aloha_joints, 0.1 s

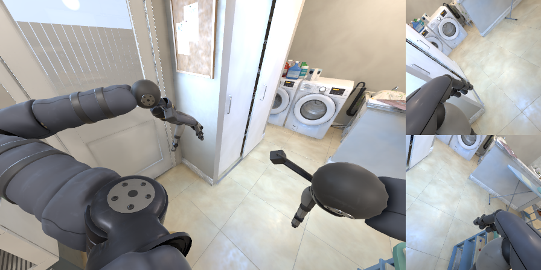R joints 107 9 -93 114 -111 92 -75, 432 63 302, 1 0 -100, 100 0 1, 96, tips 15 -12 123, 21 106 124, 4 106 125, -13 107 122, -28 104 102. L joints 70 130 -52 136 107 -60 14, 289 428 362, 1 0 -100, -100 0 -1, 96, tips 15 12 123, 21 -106 124, 4 -106 125, -13 -107 122, -28 -104 102. Torso joints 794. Base. Head 54 34. Camera 95 72 665, 49 67 -56, 81 -59 0
[1.224, 2.272, -0.899, 2.378, 1.870, -1.044, 0.238, 1.00, 0.015, 0.012, 0.123, 0.021, -0.106, 0.124, 0.004, -0.106, 0.125, -0.013, -0.107, 0.122, -0.028, -0.104, 0.102, 1.867, 0.156, -1.630, 1.988, -1.932, 1.609, -1.306, 1.00, 0.015, -0.012, 0.123, 0.021, 0.106, 0.124, 0.004, 0.106, 0.125, -0.013, 0.107, 0.122, -0.028, 0.104, 0.102, 0.794, 0.000, 0.000, 0.000, 0.941, 0.593]

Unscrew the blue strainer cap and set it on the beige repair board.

[1.219, 2.267, -0.896, 2.377, 1.868, -1.045, 0.243, 1.00, 0.015, 0.012, 0.123, 0.021, -0.106, 0.124, 0.004, -0.106, 0.125, -0.013, -0.107, 0.122, -0.028, -0.104, 0.102, 1.866, 0.158, -1.631, 1.986, -1.932, 1.607, -1.310, 1.00, 0.015, -0.012, 0.123, 0.021, 0.106, 0.124, 0.004, 0.106, 0.125, -0.013, 0.107, 0.122, -0.028, 0.104, 0.102, 0.794, 0.039, 0.000, -0.002, 0.940, 0.593]
